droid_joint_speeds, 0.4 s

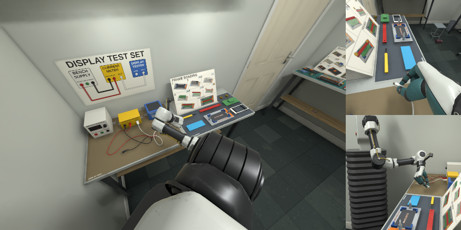R joints -1 32 96 -3 -107 158, 336 -538 61, 38 -32 -87, -85 -50 -19, 0, tips 18 38 124, 16 54 125, 6 45 63, -10 43 56, -22 42 51. Torso joints 455. Base. Head -55 46. Camera 39 -72 706, 40 -57 -72, -82 -57 0

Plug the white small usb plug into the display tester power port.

[0.01, 0.00, 0.00, 0.00, -0.01, -0.01, 1.00, 0.000, 0.000, 0.000, 0.000, 0.000, 0.000, 0.000, 0.000, 0.000, 0.000, 0.000, 0.000, 0.000, 0.000, 0.000, 0.000, 0.000, 0.000, 0.000, 0.00, 0.00]
